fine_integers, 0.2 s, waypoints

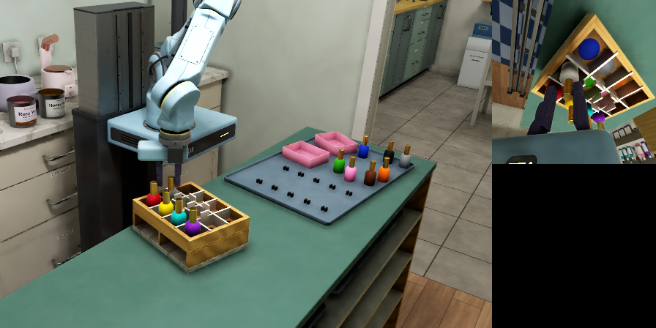R 429 -422 996, 1 0 -100, 76 65 1, 26. Base. Camera 1105 -1252 1524, -47 78 -41, 84 54 7
42928,-42192,99592,13148,28443,96,2584,0,0,0

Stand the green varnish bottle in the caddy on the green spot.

42967,-42133,100391,13127,28432,109,2584,-1,2,0
